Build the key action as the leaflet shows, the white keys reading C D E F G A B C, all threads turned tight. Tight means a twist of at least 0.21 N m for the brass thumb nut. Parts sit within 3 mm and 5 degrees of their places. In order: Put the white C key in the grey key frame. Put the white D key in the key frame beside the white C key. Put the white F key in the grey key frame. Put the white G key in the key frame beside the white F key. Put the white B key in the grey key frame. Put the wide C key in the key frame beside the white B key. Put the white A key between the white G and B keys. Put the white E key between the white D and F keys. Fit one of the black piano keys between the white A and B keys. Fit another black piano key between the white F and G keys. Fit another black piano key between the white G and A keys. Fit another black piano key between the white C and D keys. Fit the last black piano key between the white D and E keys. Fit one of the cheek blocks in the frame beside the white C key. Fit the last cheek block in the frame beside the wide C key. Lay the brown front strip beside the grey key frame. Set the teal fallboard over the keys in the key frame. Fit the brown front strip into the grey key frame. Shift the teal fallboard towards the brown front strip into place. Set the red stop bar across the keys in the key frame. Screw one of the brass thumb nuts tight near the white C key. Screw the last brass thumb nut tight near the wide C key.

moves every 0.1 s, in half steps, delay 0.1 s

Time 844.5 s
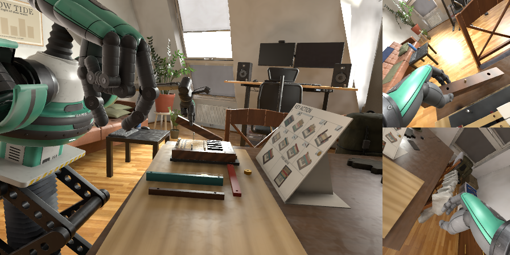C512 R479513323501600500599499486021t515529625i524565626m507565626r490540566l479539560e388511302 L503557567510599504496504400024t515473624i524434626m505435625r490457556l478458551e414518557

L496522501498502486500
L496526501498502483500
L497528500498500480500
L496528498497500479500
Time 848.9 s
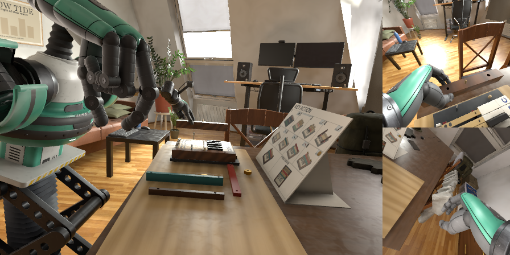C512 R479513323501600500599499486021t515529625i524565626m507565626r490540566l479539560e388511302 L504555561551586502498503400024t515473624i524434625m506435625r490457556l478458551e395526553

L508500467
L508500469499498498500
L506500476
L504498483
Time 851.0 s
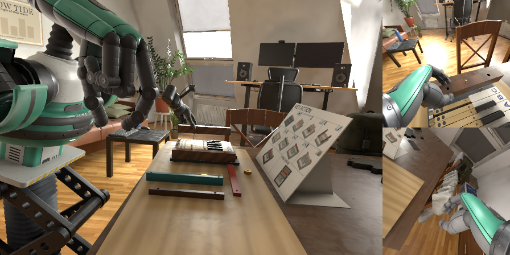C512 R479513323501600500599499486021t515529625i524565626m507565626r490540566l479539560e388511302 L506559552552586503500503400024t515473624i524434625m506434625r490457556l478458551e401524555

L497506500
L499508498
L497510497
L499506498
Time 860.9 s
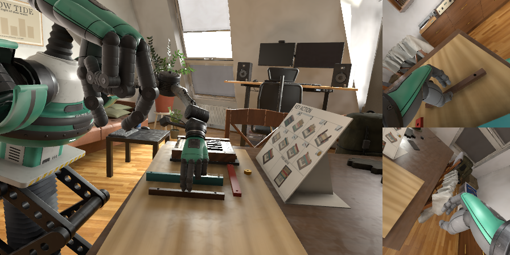C512 R479513323501600500599499486021t515529625i524565626m507565626r490540566l479539560e389511302 L503577421500600494503506600017t515468624i523436625m507436625r490460566l478461559e477509522

L500514500
Lt500503501
hold
hold
Lt500496500i500504500m500506499
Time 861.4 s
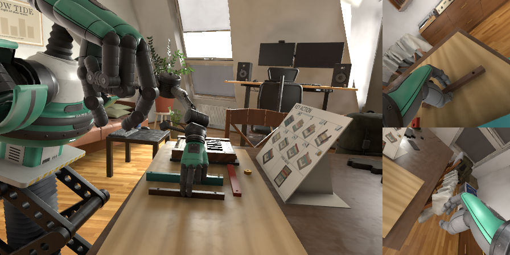C512 R479513323501600500599499486021t515529625i524565626m507565626r490540566l479539560e389511302 L503580420500600494503506600020t515470624i523436625m507436626r490460566l479461559e477511522

hold
Lt500496500i500504500m500505500
Lt500496500i500504500m500504500
Lt500501500i500504500m500499500
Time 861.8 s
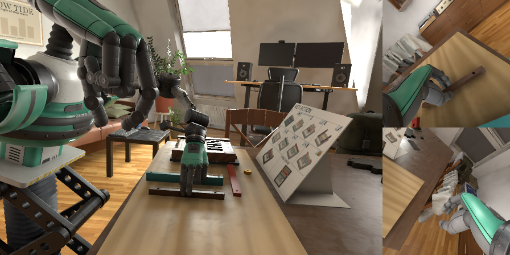C512 R479513323501600500599499486021t515529625i524565626m507565626r490540566l479539560e388511302 L503580420500600494503506600012t515467624i524440625m507441626r490460566l479461559e477511522

Li500505500
Lt500493498i500502499m499504498r500500499
Lt501484495i499504498m499508497r500500497l500500498
Lt502479493i498506497m499510496
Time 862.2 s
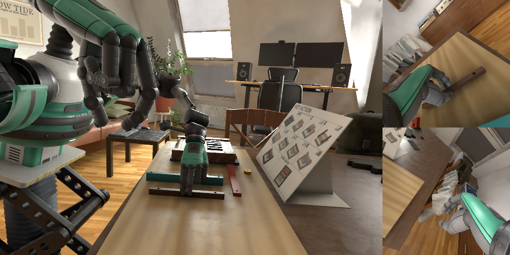C512 R479513323501600500599499486021t515529625i524565626m507565626r490540566l479539560e388511302 L503580421500600494503506600010t515467624i524442625m506442625r490460566l479461559e477511522

Lt502482494i498508497r500500497l501500497
L500490500r500500497
L500472500r500500497l501499497
L500442500r500500497e495474507
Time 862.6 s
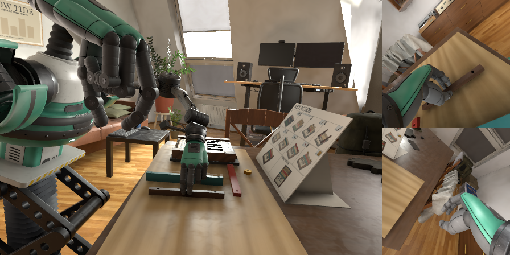C512 R479513323501600500599499486021t515529625i524565626m507565626r490540566l479539560e389511302 L503579421500600494503506600008t515465624i523442625m506442625r490460562l479461556e477510522

L501412504501498502500e492460509
L510402523501490502500r500499497l500500498e480456526
L528412553503476500500e466466543
L541440584502464499500e449474560
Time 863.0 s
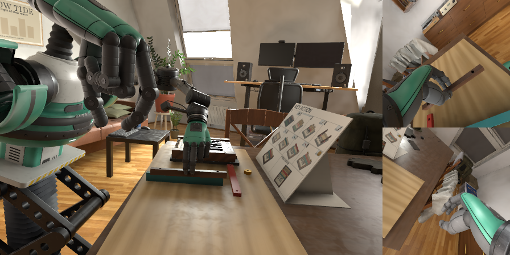C512 R479513323501600500599499486021t515529625i524565626m507565626r490540566l479539560e389511302 L505562423500600494498506600008t515465624i523442625m506442625r491460559l479460553e475504525

L554472607500452500500t501483494r499499498l500499499
L559492619500446500500
L561500622501444502500
L563498623503444500500r500498499l500499499
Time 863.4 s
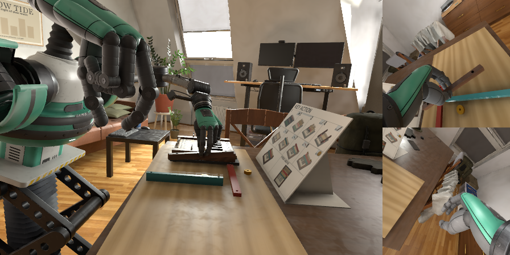C512 R479513323501600500599499486021t515529625i524565626m507565626r490540566l479539560e388511302 L515557445503600495466506594008t515465624i523442625m506442625r490459557l479459552e463502538

L564498625503444500500e440506544
L564498625503444500500e448506535
L563500623503444500500e456508525
L564500625503444500500
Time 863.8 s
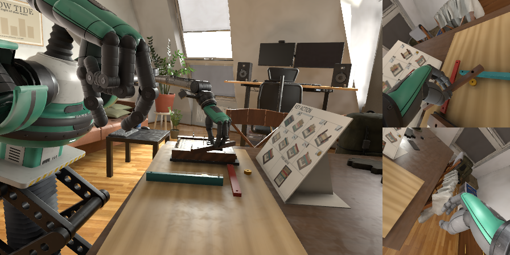C512 R479513323501600500599499486021t515529625i524565626m507565626r490540566l479539560e389511302 L527556470504600496433505574008t515465624i523442625m506442625r490457556l478458551e451504547

L564498625502444499500
L564500625502444499500
L565498623503444500500
L563500620503444500500
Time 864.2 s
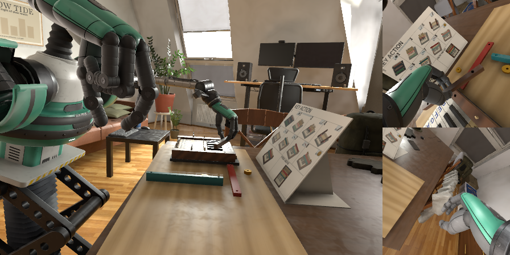C512 R479513323501600500599499486021t515529625i524565626m507565626r490540566l479539560e388511302 L540556496504600498410505542008t515465624i523442625m506442625r490457556l478458551e444506551

L560500615503448500500
L552506598503456500500e512492495
L540518576502466499500
L527530549502476499500
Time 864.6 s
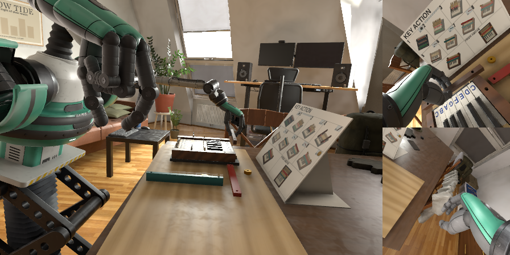C512 R479513323501600500599499486021t515529625i524565626m507565626r490540566l479539560e388511302 L550557518503600500401503510008t515465624i523442625m506443625r490457556l478458551e445506550

L513536524
L505528506
L501514502
hold
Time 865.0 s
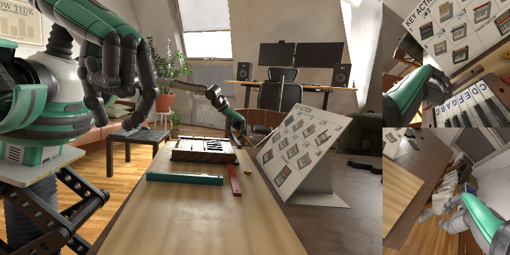C512 R479513323501600500599499486021t515529625i524565626m507565626r490540566l479539560e388511302 L553563522504600501400504503008t515465624i523442625m506443625r490457556l478458551e447506550

hold
hold
Lt500483494
L499500498
L500502500
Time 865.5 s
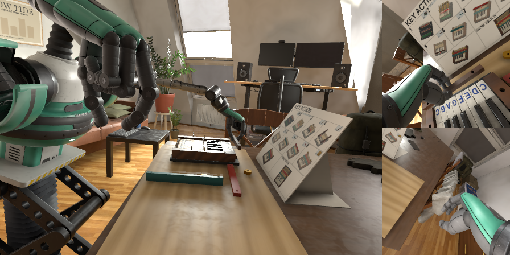C512 R479513323501600500599499486021t515529625i524565626m507565626r490540566l479539560e388511302 L553564522504600501400504503008t515465624i523442625m506442625r490457556l478458551e447506549

L501506502500504497500
L503508503500506497500
L501510502499506498500
L501508502499504498500
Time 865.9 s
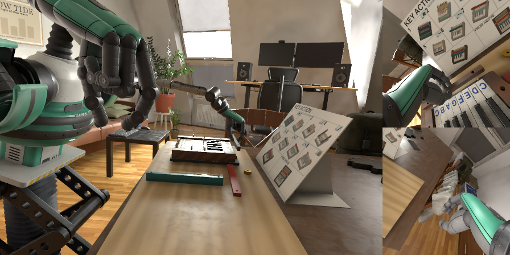C512 R479513323501600500599499486021t515529625i524565626m507565626r490540566l479539560e388511302 L553565523505600501400505505008t515465624i523442625m506442625r490457556l478458551e447507550

L501510502499504498500
L500512503
L500512500
L499512498
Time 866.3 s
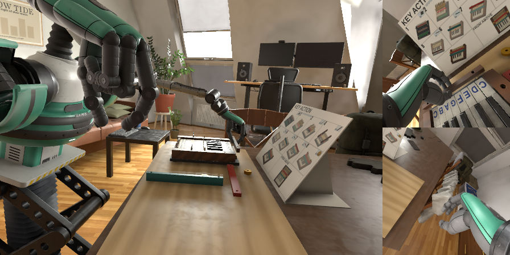C512 R479513323501600500599499486021t515529625i524565626m507565626r490540566l479539560e388511302 L553567523506600500400506507008t515465624i523442625m506442625r490457556l478458551e447507550

L499510498
L497510500
L498510501
L497512500
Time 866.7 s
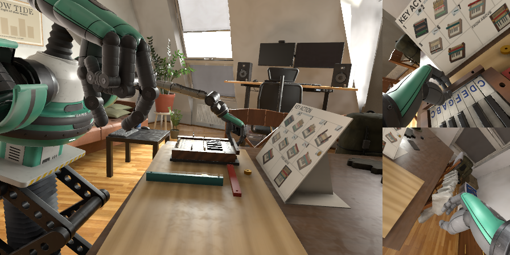C512 R479513323501600500599499486021t515529625i524565626m507565626r490540566l479539560e388511302 L553570523506600500400506507008t515465624i523442625m506442625r490457556l478458551e447508550

L497510500
L494508500
L496506501
L500504500
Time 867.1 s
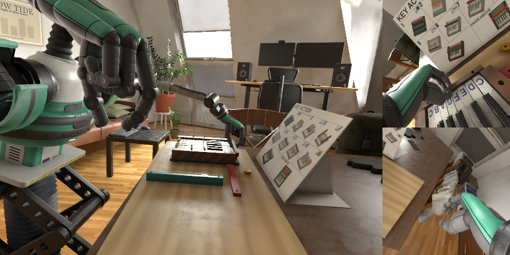C512 R479513323501600500599499486021t515529625i524565626m507565626r490540566l479539560e388511302 L553572523506600500400506507008t515465624i523442625m506442625r490457556l478458551e447508550

hold
L503500500
L500500503
L498502501
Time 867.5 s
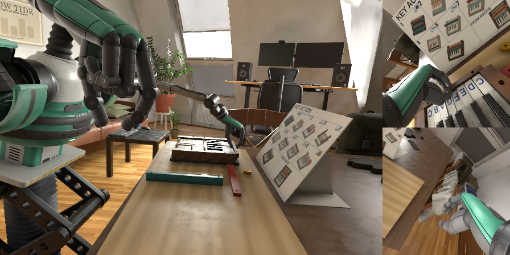C512 R479513323501600500599499486021t515529625i524565626m507565626r490540566l479539560e388511302 L553572523506600500400506507008t515465624i523442625m506442625r490457556l478458551e447508550

L496502498
L497502497
L500502500
L501502502
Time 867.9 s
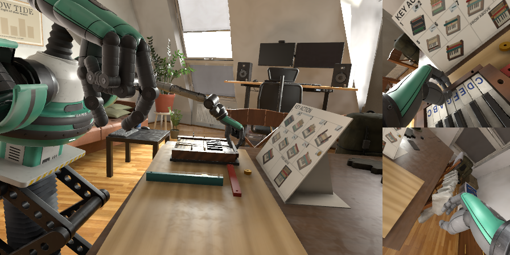C512 R479513323501600500599499486021t515529625i524565626m507565626r490540566l479539560e388511302 L553573523506600500400506507008t515465624i523442625m506442625r490457556l478458551e447508550

hold
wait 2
L498502501502498499500
L497502500502496499500
L499502498
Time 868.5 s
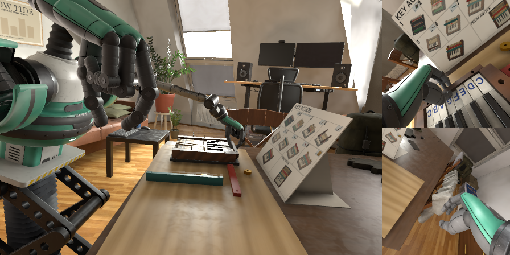C512 R479513323501600500599499486021t515529625i524565626m507565626r490540566l479539560e388511302 L553573523506600500400506507008t515465624i523442625m506442625r490457556l478458551e447508550

L502502499t500484495m500510496
L501504502
L500504506
L497504503
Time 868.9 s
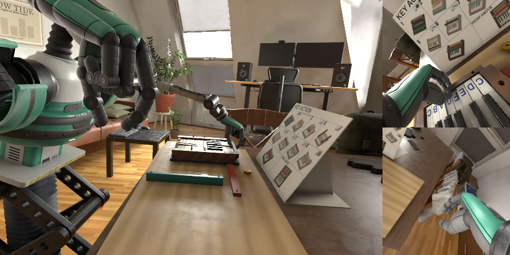C512 R479513323501600500599499486021t515529625i524565626m507565626r490540566l479539560e388511302 L553573523506600501400506506008t514465624i523442625m506442625r490457556l478458551e447508550

L499506498
L502506499
hold
L500508503
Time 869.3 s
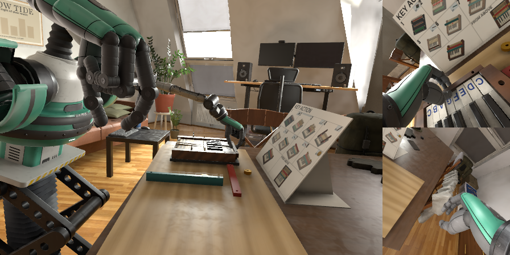C512 R479513323501600500599499486021t515529625i524565626m507565626r490540566l479539560e388511302 L553573523506600501400506506008t514465624i523442625m506442625r490457556l478458551e447508550

L498508504
hold
L498508504
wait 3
L496508501500498500500
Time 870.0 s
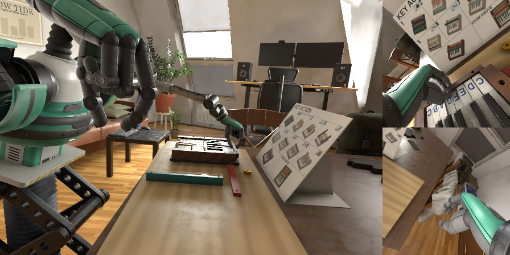C512 R479513323501600500599499486021t515529625i524565626m507565626r490540566l479539560e388511302 L553573523507600501400506506008t515465624i523442625m506442625r490457556l478458551e447508550

L496508501500496500500
L498508501
L501508504
L498510504
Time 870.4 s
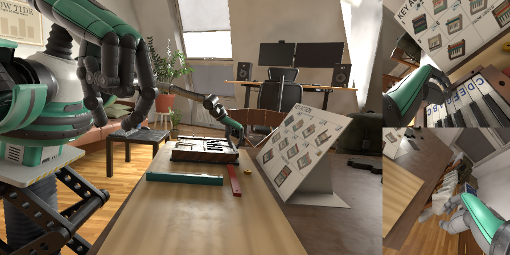C512 R479513323501600500599499486021t515529625i524565626m507565626r490540566l479539560e388511302 L553573523507600501400507504008t515465624i523442625m506442626r490457556l478458551e446509550

L495510504
L497510503
L499512498
L498512501m499511494
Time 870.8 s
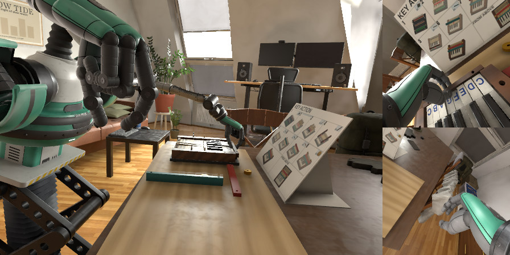C512 R479513323501600500599499486021t515529625i524565626m507565626r490540566l479539560e388511302 L552573523507600501400507504008t515464624i523442625m506442626r490457556l478458551e446509550

L500512506
L498514504
L495514504
L494514502
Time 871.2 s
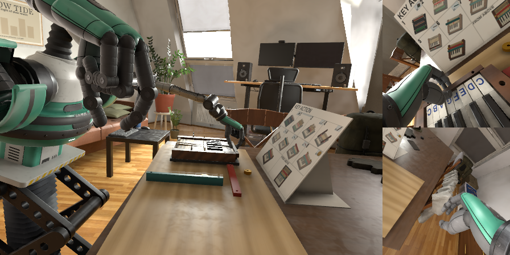C512 R479513323501600500599499486021t515529625i524565626m507565626r490540566l479539560e388511302 L552573523507600501400507504008t515464624i523442625m506442625r490457556l478458551e447509550

hold
hold
L501500502500500500500
hold
hold
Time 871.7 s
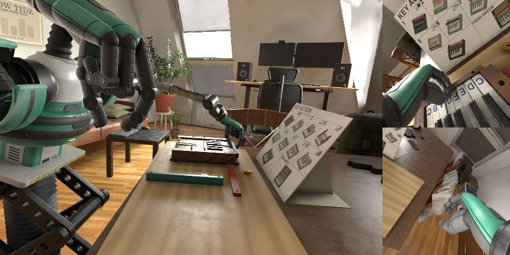C512 R479513323501600500599499486021t515529625i524565626m507565626r490540566l479539560e388511302 L552573523507600501400507504008t514465624i523442625m506442625r490457556l478458551e446509550

hold
hold
L500500500
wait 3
Lt501487496i499507498m500509496
L498506501t500495498i500503499m500503498
